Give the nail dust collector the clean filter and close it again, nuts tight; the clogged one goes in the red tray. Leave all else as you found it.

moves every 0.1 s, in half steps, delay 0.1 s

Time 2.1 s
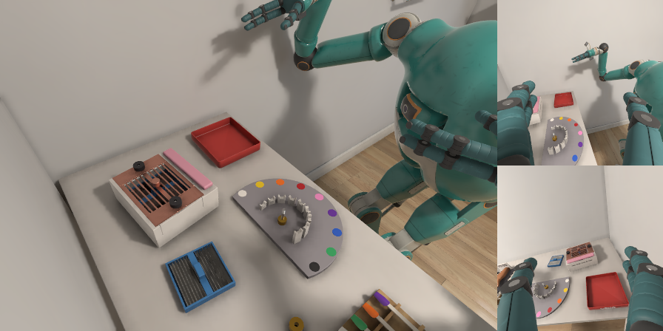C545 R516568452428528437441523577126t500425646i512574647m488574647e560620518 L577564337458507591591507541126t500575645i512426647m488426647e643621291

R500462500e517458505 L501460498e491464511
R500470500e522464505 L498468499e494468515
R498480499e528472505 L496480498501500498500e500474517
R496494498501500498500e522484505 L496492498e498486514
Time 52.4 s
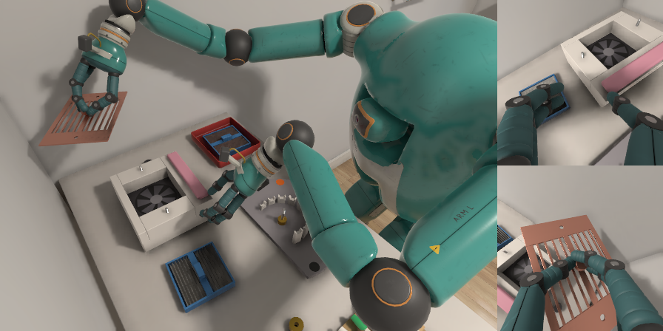C545 R419595391461570440408476531002t500486645i512495642m488515646e498590458 L486634347431570480490517598055t500541646i512468647m488468647e552597288

L484516396500458496500t500489500e508472475
L492514434499472497500t500499500e508492486
L498520467500484500500t500503501
L499516487
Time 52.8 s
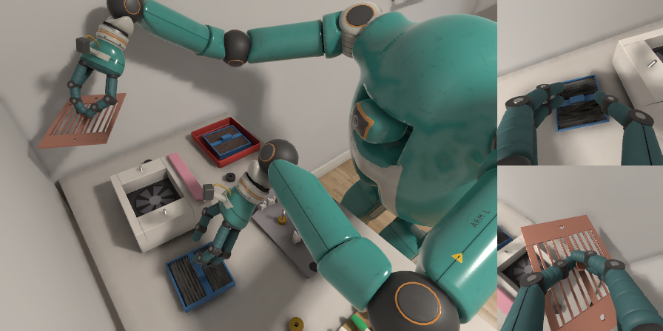C545 R418596390461570440408476531002t500486645i512495642m488515646e498590458 L483639331439571466468517593046t500531645i512468647m488468647e554594284

Lt500502500
L500502500498500499500
L501500503
hold
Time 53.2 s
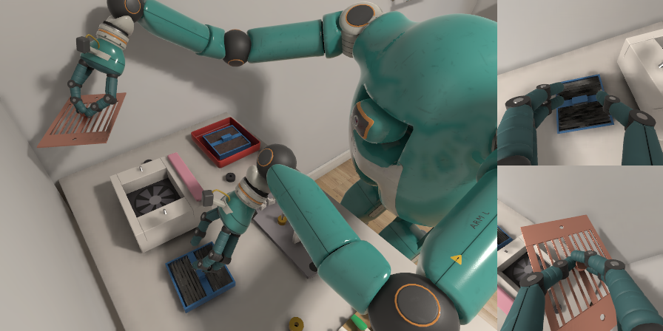C545 R418596390461570440408476531002t500486645i512495642m488515646e498590458 L483640330439571465468518593048t500533645i512468647m488468647e553595284

L500504500
L498526495500498500500t500496500i500503500m500503500
L496550490500496500500t500497500
L494552489t500489500i500511500m500512500
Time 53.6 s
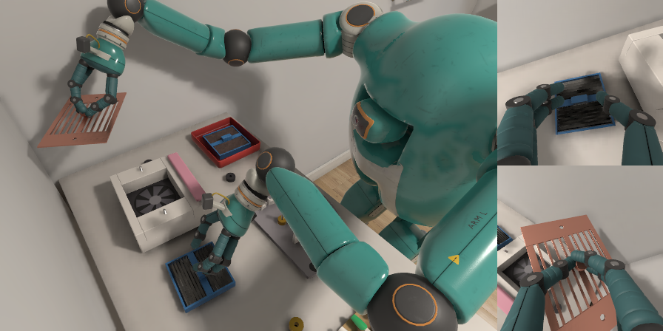C545 R418596390461570440408476531002t500486645i512495642m488515646e498590458 L483645329439571464466518592044t500531645i512470647m488469647e554597285

L492540493t500488500i500512500m500512500
L495524496t500488500i500512500m500512500
Lt500498499i500502499m500502499
Lt500495498i500503499m500505498
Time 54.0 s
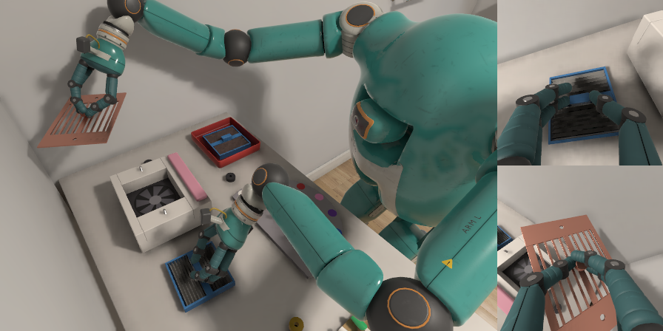C545 R418596390461570440408476531002t500486645i512495642m488515646e498590458 L482651328439571464466518592026t500522646i512481646m488477647e555600285

Lt500490496i500505498m500509497
Lt500488496i500507498m500510497
Lt500488496i500507498m500512497
Lm500513496
Li500503499m500514496
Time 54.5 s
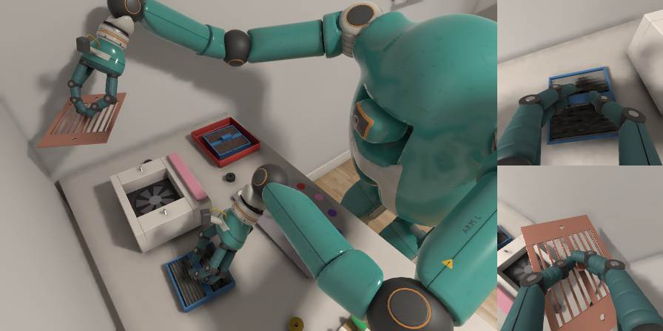C545 R418596390461570440408476531002t500486645i512495642m488515646e498590458 L482651328440571464466518592020t500520645i512487644m488477647e555600285

L500498500
L500490500
L500476500
L500456500
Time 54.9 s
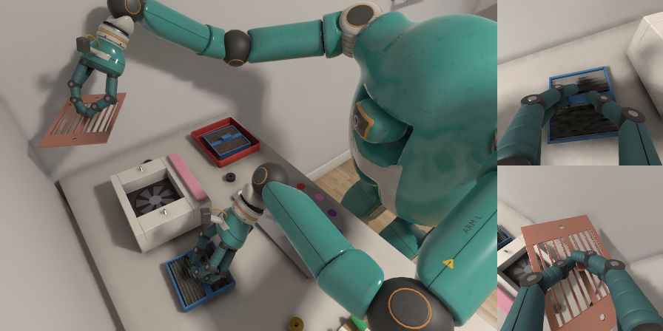C545 R418596390461570440408476531002t500486645i512495642m488515646e498590458 L482648328439571464466518592019t500519645i512489644m488477647e555599285

Rt500511496i500497499m500481492 L500440500
L500426500
L500418500
Rt500513495i500497498 L502418501e487436495
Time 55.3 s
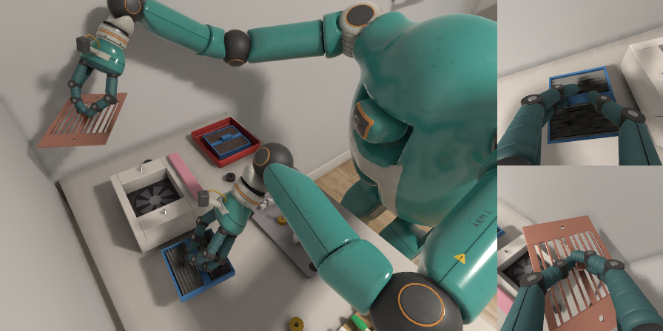C545 R418596390461570440408476531002t500486645i512495642m488514646e498590458 L482633328439571464466518592019t500519645i512489644m488477647e553591283

L498428506498504499500e489434495
L480456533498528499500e492458499
L458486565500556500500e496482500
L443500587500574500500
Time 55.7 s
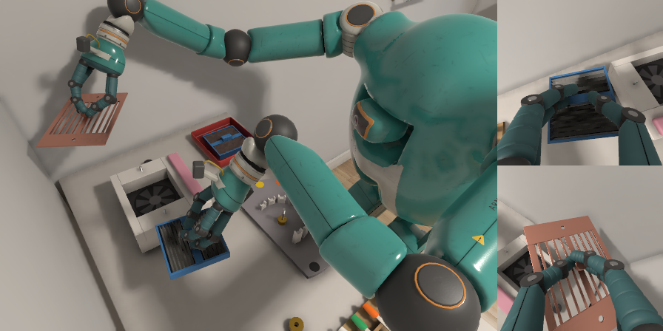C545 R418596390461571440408476531001t500486645i512494642m488514646e498591458 L477624336434571477486519597019t500519645i512489644m488477647e551582283

L434496598500584500500
L434500605501590498500e489502517
L433500602502590501500
L440500590502578501500
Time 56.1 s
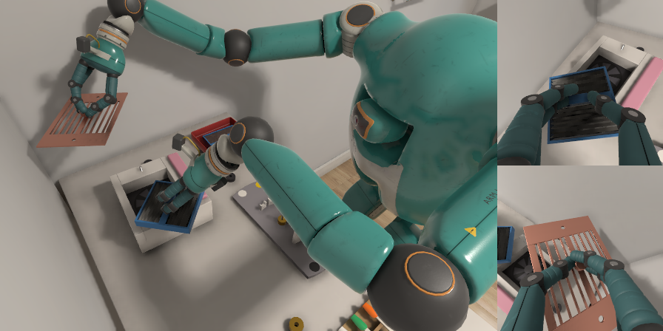C545 R418595390461570440408476531001t500486645i512494642m488514646e498590458 L463623358434572521547519586019t500519645i512489644m488477647e548581287

L447498578502568501500
L453500567501558503500
L465510548501542503500
L479514530501526503500t500490497m500515495
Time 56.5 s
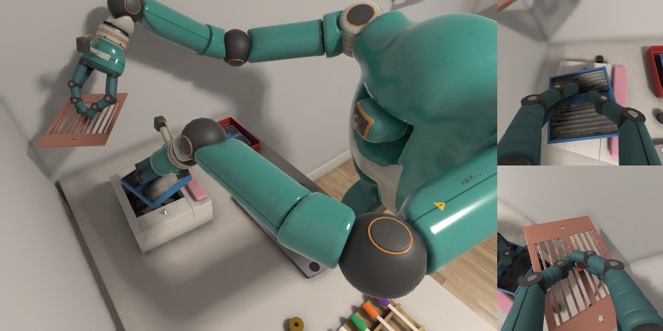C545 R418596390461570440408476531001t500486645i512494642m488514646e498590458 L454624373448572546578519560019t500519645i512489644m488477647e542581297

L492510514502512501500
hold
hold
L501500498499500502500
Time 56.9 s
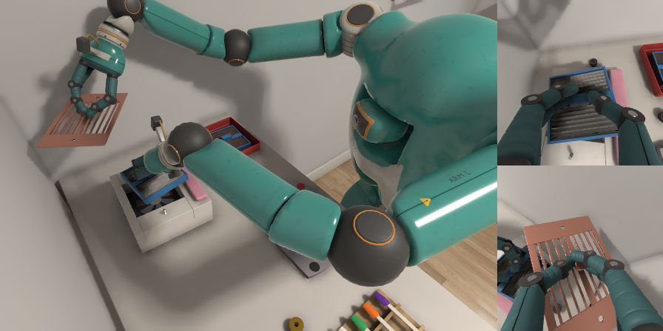C545 R418596390461570440408476531001t500486645i512494642m488514646e498590458 L453626375450571550581518556019t500519645i512489644m488477647e541582299

hold
hold
hold
L497504492498512499500
L493510486497522501500
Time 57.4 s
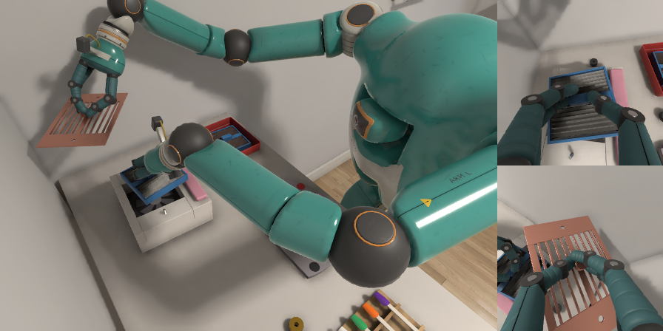C545 R418596390461570440408476531001t500486645i512494642m488514646e498590458 L453626375450571550582519554019t500519645i512489644m488477647e541583299

L490516483499526502500
L491518485500524504500
L496518490501514503500
L500518496499506502500
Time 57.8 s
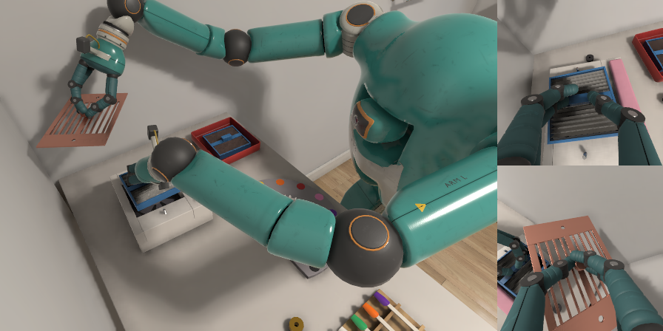C545 R418596390461570440408476531001t500486645i512494642m488514646e498590458 L451629372458570557589521539019t500519645i512489644m488477647e541587301

L500510500
hold
hold
L500500500
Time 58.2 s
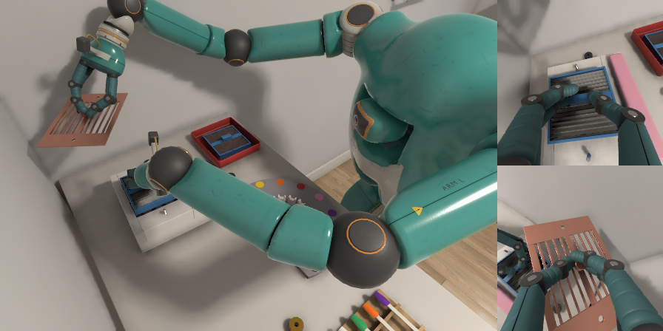C545 R418596390461570440408476531001t500486645i512494642m488514646e498590458 L451631372459571558590521538019t500519645i512489644m488477647e541588302

L500502500499500497500
L497504501
L497506501
L500508500
L501512498
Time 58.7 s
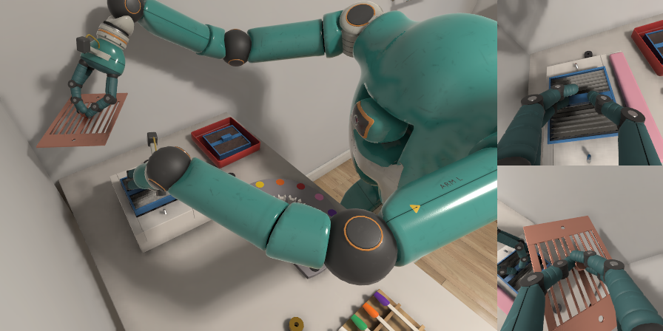C545 R418596390461570440408476531001t500486645i512494642m488514646e498590458 L451632372460571557590520538019t500519645i512489644m488477647e540588303

L500512500
L500512500
L502512501
L500512500
